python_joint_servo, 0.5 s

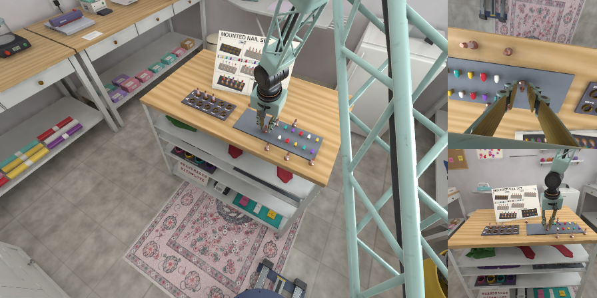R joints -35 48 107 -31 16 64, 729 430 51, 24 0 -97, 0 100 0, 30. Torso joints 216. Camera 43 248 777, 52 31 -80, 51 -86 0
arm.servo_j([-0.610, 0.836, 1.868, -0.546, 0.275, 1.124])
arm.gripper.move(0.030)
torso.move(0.216)

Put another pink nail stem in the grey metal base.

arm.servo_j([-0.610, 0.837, 1.868, -0.549, 0.273, 1.127])
arm.gripper.move(0.000)
